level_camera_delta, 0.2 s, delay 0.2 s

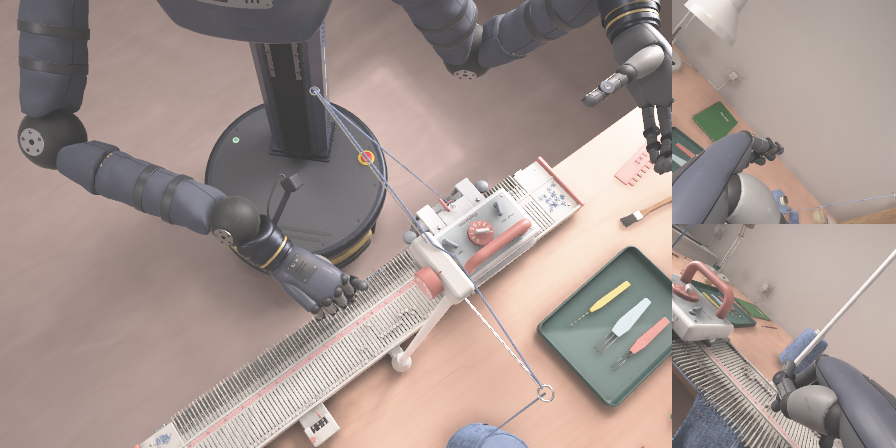R -4 889 204, 36 90 -23, 74 -43 -51, 0, tips 41 83 85, 21 54 126, 6 40 64, -9 35 60, -16 28 76. L 333 568 329, -56 0 -83, -81 -20 55, 96, tips 15 12 123, 21 -106 124, 4 -106 125, -13 -107 122, -28 -104 102. Camera 1721, -2 94 35, 100 2 0

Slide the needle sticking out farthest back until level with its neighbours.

R504507498500500500500t498500501i500500500m500500500r499502498l500501492 L500500500
